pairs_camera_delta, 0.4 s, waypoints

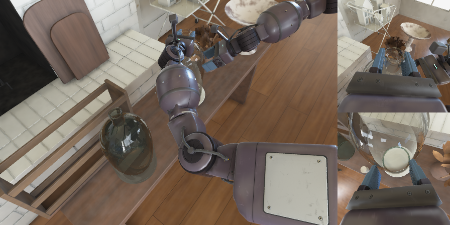R 160 -214 912, -74 30 60, 17 -79 59, 71. L 67 -292 844, 35 -66 66, 94 23 -26, 42. Camera 839, -6 -61 -79

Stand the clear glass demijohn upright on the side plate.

R: position x=+2 y=+9 z=+20 rotation rx=+1.0 ry=+0.6 rz=+0.1 grip=-1 | L: position x=+5 y=+10 z=+14 rotation rx=+0.7 ry=+1.4 rz=-0.7 grip=-10
